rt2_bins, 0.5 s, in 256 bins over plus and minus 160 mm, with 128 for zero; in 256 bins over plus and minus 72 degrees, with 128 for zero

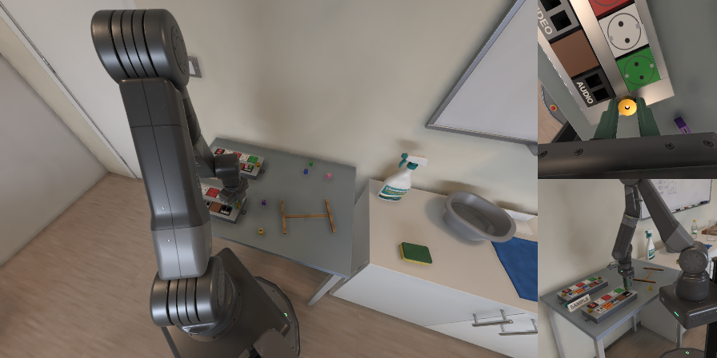R 295 -263 56, 0 0 -100, 19 -98 0, 23. Base. Head -43 50. Camera -113 -54 737, 47 -44 -76, -69 -73 0

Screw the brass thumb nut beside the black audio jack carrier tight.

0 128 128 129 128 128 74 166 128 128 128 128 128
